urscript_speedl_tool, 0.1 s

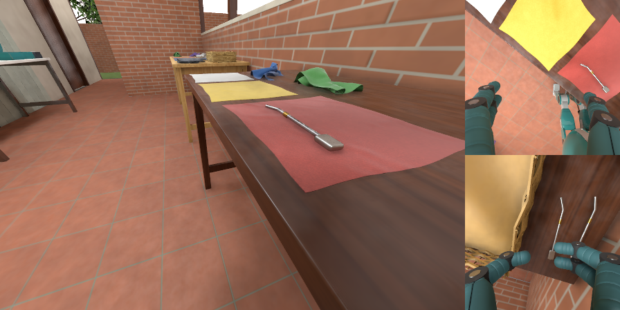R 677 -16 -199, 0 100 1, 73 -1 68, 32, tips 0 -25 129, 12 24 131, -12 24 131. L -72 -118 408, 0 100 0, 83 0 -57, 126, tips 0 75 145, 12 -74 147, -12 -74 147. Base. Head 34 34. Camera 109, 0 56 83, 100 0 0

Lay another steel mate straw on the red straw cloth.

speedl(in_tool([-0.189, 0.062, 0.091, 0.04, -0.06, 0.54]), a=5) # right
rq_move(191) # right
set_thumb([0.000, 0.000, 0.000]) # right
set_index([0.000, 0.000, 0.000]) # right
set_middle([0.000, 0.000, 0.000]) # right
speedl(in_tool([0.000, 0.000, 0.000, 0.00, 0.00, 0.00]), a=5) # left
rq_move(0) # left
set_thumb([0.000, 0.000, 0.000]) # left
set_index([0.000, 0.000, 0.000]) # left
set_middle([0.000, 0.000, 0.000]) # left
set_base([0.000, 0.000, 0.00])
set_head([0.00, 0.00])
